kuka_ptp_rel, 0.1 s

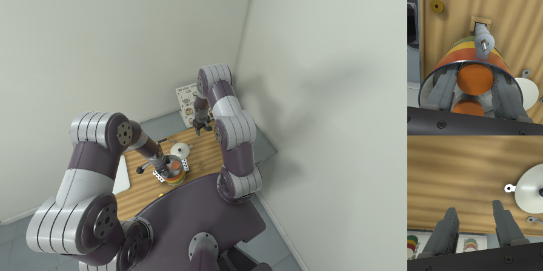R joints 8 38 24 95 0 23 -21, 447 -242 159, 0 0 -100, -23 97 0, 49. L joints -29 20 45 105 0 11 -63, 317 45 153, -1 0 -100, 100 -4 -1, 49. Torso joints 827. Base. Camera 3 -32 888, 47 -24 -85, -45 -89 0

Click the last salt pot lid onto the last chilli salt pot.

R: PTP_REL {A1 0.01, A2 -0.09, A3 0.05, A4 0.11, A5 0.01, A6 -0.10, A7 -0.01}
L: PTP_REL {A1 -0.05, A2 -0.20, A3 0.01, A4 0.20, A5 -0.05, A6 0.01, A7 0.08}
L: GRIP(58.7)
